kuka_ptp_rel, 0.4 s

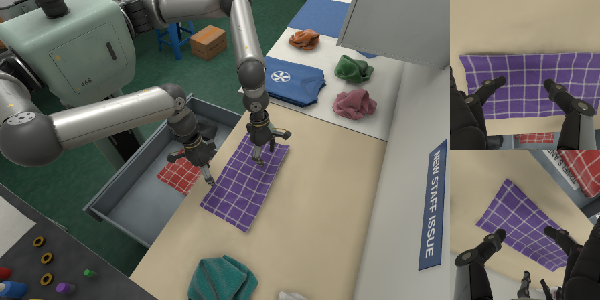R joints 101 9 -105 95 -72 -5 31, 549 28 895, 24 5 -97, -80 57 -17, 59, tips 0 -39 145, 23 103 129, 0 38 147, -23 102 130. L joints 103 33 -114 87 -64 -1 -120, 659 209 887, 27 -1 -96, 10 -99 4, 59, tips 0 39 145, 23 -102 129, 0 -38 147, -23 -99 132. Torso joints 690. Base. Camera 876 -234 1592, -40 43 -81, 77 64 -4

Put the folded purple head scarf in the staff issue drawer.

R: PTP_REL {A1 -0.43, A2 -4.75, A3 -1.13, A4 -3.77, A5 1.64, A6 0.23, A7 16.43}
R: GRIP(59.9)
L: PTP_REL {A1 -1.60, A2 -5.18, A3 -0.31, A4 -7.47, A5 -1.23, A6 3.25, A7 -0.51}
L: GRIP(59.4)
